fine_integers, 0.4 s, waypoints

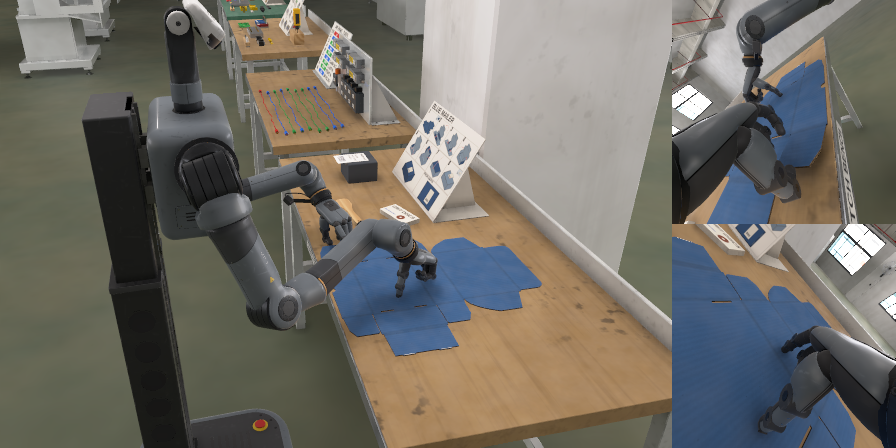R 569 -53 15, 2 1 -100, 90 43 2, 69, tips 17 -14 121, 28 100 125, 6 44 75, -13 40 67. L 416 170 26, 11 -22 -97, -42 87 -24, 30, tips 18 -14 109, 27 -77 109, 6 -44 75, -13 -41 66. Base. Camera 44 -1319 907, 21 86 -46, 97 -24 -1
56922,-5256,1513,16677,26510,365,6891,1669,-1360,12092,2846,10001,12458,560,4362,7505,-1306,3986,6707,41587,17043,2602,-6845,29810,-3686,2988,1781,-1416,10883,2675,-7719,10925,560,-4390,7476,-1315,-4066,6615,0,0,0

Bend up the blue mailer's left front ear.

56648,-5446,359,16780,26442,451,5264,2170,-915,12188,2744,9032,12681,560,4395,7532,-1294,3988,6697,41626,15462,4952,-6882,30006,-3042,2690,1778,-1717,10683,2632,-7739,10928,560,-4392,7486,-1306,-4067,6620,3,0,-1
